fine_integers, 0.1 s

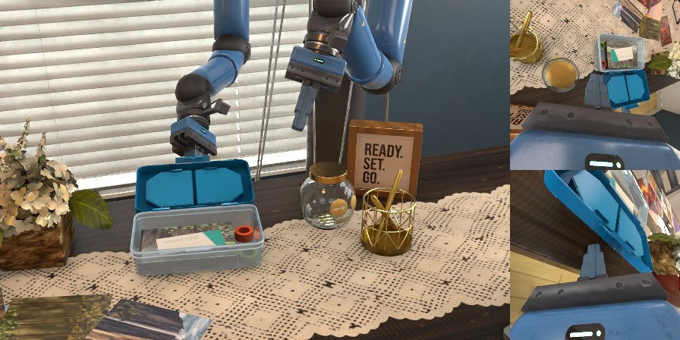R 564 -20 793, 69 44 -57, 70 -22 68, 0. L 552 203 951, 57 -3 -82, 35 -89 28, 0. Camera 1433 623 1331, -78 -45 -43, -49 87 -2
56448,-1997,79343,18883,18299,13532,0,55200,20299,95057,27678,6467,8611,0

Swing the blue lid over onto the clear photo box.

57296,-1404,82004,18808,18357,13580,128,55169,20310,95073,27675,6462,8609,0
